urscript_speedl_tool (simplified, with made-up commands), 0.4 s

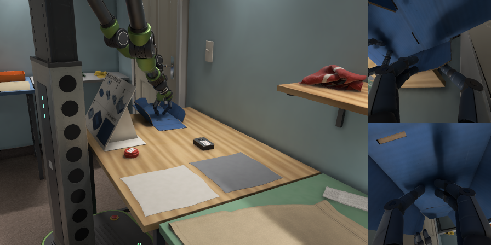R -121 515 1727, -20 93 31, -95 -11 -28, 17, tips 0 -18 145, 12 17 146, -12 17 146. L -115 471 1914, 19 90 -38, 21 34 92, 44, tips 0 31 145, 12 -30 147, -12 -30 147. Base. Camera 537, 1 32 95, 100 -3 0

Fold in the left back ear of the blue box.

right: speedl(in_tool([0.000, 0.000, 0.000, 0.00, 0.00, 0.00]), a=5)
right: rq_move(194)
right: set_thumb([0.000, 0.000, 0.000])
right: set_index([0.000, 0.000, 0.000])
right: set_middle([0.000, 0.000, 0.000])
left: speedl(in_tool([0.066, -0.058, -0.016, 0.06, 0.14, -0.13]), a=5)
left: rq_move(165)
left: set_thumb([0.000, 0.000, 0.000])
left: set_index([0.000, 0.000, 0.000])
left: set_middle([0.000, 0.000, 0.000])
set_base([0.000, 0.000, 0.000])
